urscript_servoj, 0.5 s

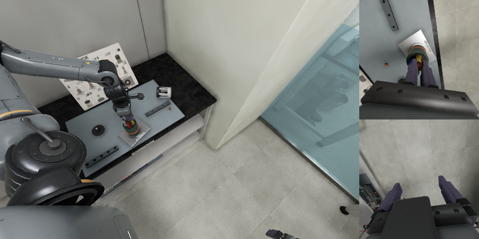R joints 4 1 7 96 1 -100 -8, 455 -301 837, 0 0 -100, 0 -100 0, 94. L joints 48 109 -80 123 -58 -5 -101, 221 532 968, 0 0 -100, -42 -91 0, 13. Torso joints 506. Base. Head 55 59. Camera 199 55 1623, 29 42 -86, 82 -58 0
servoj([0.0759, 0.0115, 0.1260, 1.6712, 0.0126, -1.7480, -0.1390]) # right
rq_move(0) # right
servoj([0.8442, 1.9011, -1.3915, 2.1419, -1.0145, -0.0815, -1.7688]) # left
rq_move(219) # left
set_torso([0.506])
set_base([0.000, 0.000, 0.0000])
set_head([0.9541, 1.0366])

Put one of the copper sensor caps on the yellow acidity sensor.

servoj([0.0752, 0.0115, 0.1268, 1.6721, 0.0124, -1.7484, -0.1396]) # right
servoj([0.8326, 1.8860, -1.4109, 2.1268, -0.9874, -0.0953, -1.7766]) # left
rq_move(255) # left
set_base([0.000, 0.000, 0.0002])
